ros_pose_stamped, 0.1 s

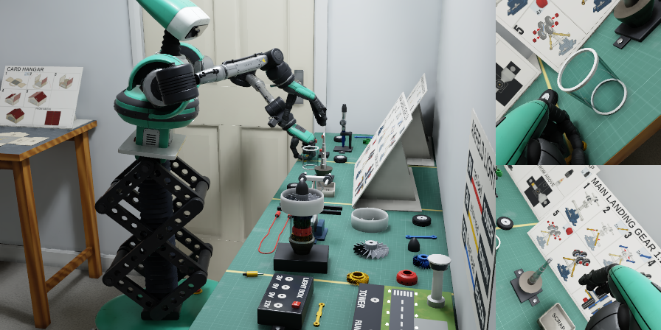R 479 -224 214, -1 0 -100, 97 26 -1, 96, tips 15 -12 123, 21 106 124, 4 106 125, -13 107 122, -28 104 102. L 505 79 1, 4 9 -100, -95 32 -1, 0, tips 17 -39 106, 20 -51 107, 7 -44 68, -10 -41 61, -21 -40 55. Base. Camera 381 -1990 617, -4 96 -29, 100 3 -2
right_pose: {position: {x: 0.4788, y: -0.2242, z: 0.2144}, orientation: {x: -0.610, y: -0.792, z: 0.003, w: 0.003}}
right_gripper: {position: 0.0960}
right_thumb: {thumb_x: 0.0149, thumb_y: -0.0121, thumb_z: 0.1231}
right_index: {index_x: 0.0211, index_y: 0.1057, index_z: 0.1242}
right_middle: {middle_x: 0.0040, middle_y: 0.1063, middle_z: 0.1253}
right_ring: {ring_x: -0.0125, ring_y: 0.1067, ring_z: 0.1216}
right_little: {little_x: -0.0282, little_y: 0.1044, little_z: 0.1022}
left_pose: {position: {x: 0.5048, y: 0.0789, z: 0.0010}, orientation: {x: -0.584, y: 0.811, z: 0.025, w: 0.042}}
left_gripper: {position: 0.0000}
left_thumb: {thumb_x: 0.0172, thumb_y: -0.0391, thumb_z: 0.1061}
left_index: {index_x: 0.0200, index_y: -0.0506, index_z: 0.1070}
left_middle: {middle_x: 0.0065, middle_y: -0.0435, middle_z: 0.0682}
left_ring: {ring_x: -0.0098, ring_y: -0.0411, ring_z: 0.0607}
left_little: {little_x: -0.0214, little_y: -0.0401, little_z: 0.0552}
base: {forward: 0.0000, left: 0.0000, turn_left: 0.000}

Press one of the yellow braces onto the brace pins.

right_pose: {position: {x: 0.4790, y: -0.2242, z: 0.2143}, orientation: {x: -0.610, y: -0.792, z: 0.003, w: 0.003}}
right_thumb: {thumb_x: 0.0149, thumb_y: -0.0120, thumb_z: 0.1231}
left_pose: {position: {x: 0.5016, y: 0.0754, z: -0.0003}, orientation: {x: -0.583, y: 0.811, z: 0.026, w: 0.041}}
left_gripper: {position: 0.0001}
left_thumb: {thumb_x: 0.0174, thumb_y: -0.0406, thumb_z: 0.1054}
left_index: {index_x: 0.0202, index_y: -0.0499, index_z: 0.1067}
left_middle: {middle_x: 0.0065, middle_y: -0.0435, middle_z: 0.0687}
left_ring: {ring_x: -0.0098, ring_y: -0.0413, ring_z: 0.0604}
left_little: {little_x: -0.0205, little_y: -0.0401, little_z: 0.0560}
